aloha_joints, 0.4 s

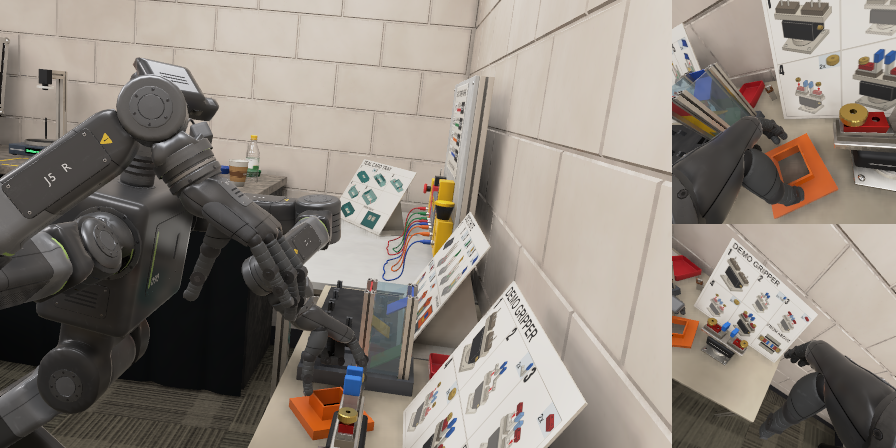R joints 41 96 11 109 98 -95 21, 361 -449 296, 0 0 -100, 100 0 0, 96, tips 15 -12 123, 21 106 124, 4 106 125, -13 107 122, -28 104 102. L joints 102 -8 -95 93 57 -99 136, 456 -152 57, 13 -23 -96, -86 -51 0, 75, tips 15 -1 124, 24 -92 125, 7 -92 125, -10 -40 66, -22 -39 59. Torso joints 203. Base. Camera 511 -1090 524, -8 98 -20, 99 10 10
[1.777, -0.146, -1.662, 1.622, 0.994, -1.721, 2.371, 0.79, 0.015, -0.001, 0.124, 0.024, -0.092, 0.125, 0.007, -0.092, 0.125, -0.010, -0.040, 0.066, -0.022, -0.039, 0.059, 0.716, 1.680, 0.198, 1.910, 1.718, -1.660, 0.359, 1.00, 0.015, -0.012, 0.123, 0.021, 0.106, 0.124, 0.004, 0.106, 0.125, -0.013, 0.107, 0.122, -0.028, 0.104, 0.102, 0.203, 0.000, 0.000, 0.000]

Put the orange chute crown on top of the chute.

[1.697, -0.137, -1.672, 1.627, 0.911, -1.723, 2.374, 0.70, 0.015, -0.009, 0.124, 0.024, -0.087, 0.125, 0.007, -0.089, 0.125, -0.010, -0.040, 0.065, -0.022, -0.039, 0.058, 0.718, 1.674, 0.194, 1.912, 1.713, -1.663, 0.361, 1.00, 0.015, -0.012, 0.123, 0.021, 0.106, 0.124, 0.004, 0.106, 0.125, -0.013, 0.107, 0.122, -0.028, 0.104, 0.102, 0.204, 0.000, 0.000, 0.000]
